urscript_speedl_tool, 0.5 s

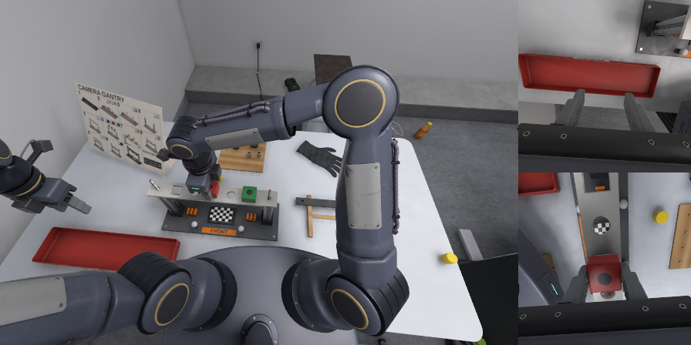R -144 543 284, 0 100 0, 10 0 99, 41. L -474 497 204, 0 100 0, 100 0 -9, 54. Base. Head 0 58. Camera 786, 0 85 53, 100 0 0

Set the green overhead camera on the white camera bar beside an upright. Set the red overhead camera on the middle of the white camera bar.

speedl(in_tool([0.000, -0.001, 0.025, 0.00, 0.00, 0.00]), a=5) # right
rq_move(189) # right
speedl(in_tool([0.000, 0.000, 0.000, 0.00, 0.00, 0.00]), a=5) # left
rq_move(130) # left
set_base([0.000, 0.000, 0.000])
set_head([0.00, 0.00])
